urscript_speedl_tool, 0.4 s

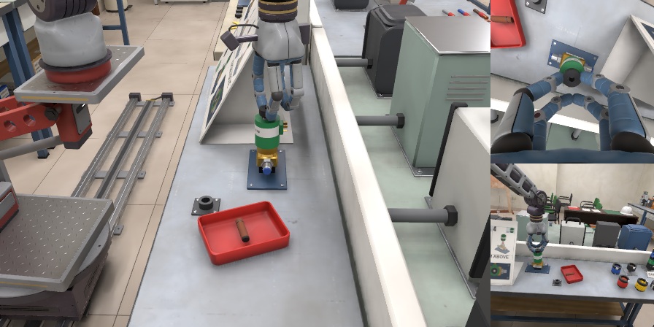R 46 335 698, 1 100 -1, -31 1 95, 22, tips 18 -19 147, 18 19 146, -18 6 140, -18 -5 141. Base. Camera 463, -1 54 84, 100 2 0

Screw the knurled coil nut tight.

speedl(in_tool([0.001, -0.012, -0.001, 0.01, 0.00, 0.62]), a=5)
rq_move(241)
set_thumb([0.000, -0.002, 0.001])
set_index([0.000, 0.004, 0.005])
set_middle([0.000, 0.007, 0.006])
set_ring([0.000, -0.008, 0.007])
set_base([0.000, 0.000, 0.000])
